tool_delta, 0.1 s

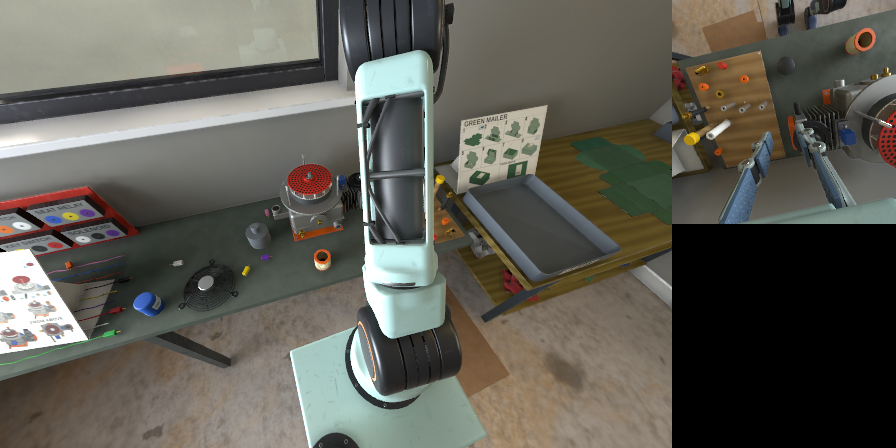R 157 507 616, -1 100 7, -94 2 -35, 41. Base. Camera 1539, 0 79 61, 100 0 0

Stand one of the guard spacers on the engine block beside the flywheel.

R517450519500502494500 B500500500
